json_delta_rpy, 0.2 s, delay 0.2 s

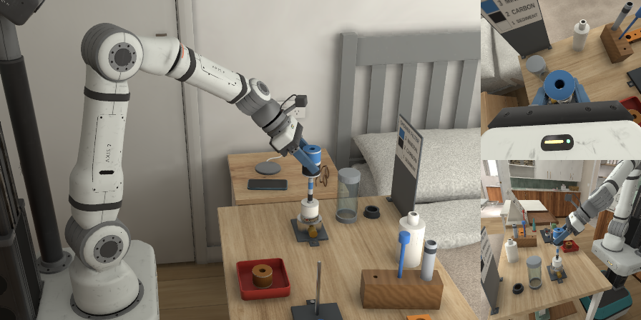R 577 129 977, 63 -23 -74, -36 -93 -1, 42. Camera 211 -1063 1612, 14 88 -45, 99 -17 -3

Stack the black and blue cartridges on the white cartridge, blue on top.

{"arm": {"position": {"x": -0.9, "y": 0.5, "z": -10.3}, "grip": 0.33}}
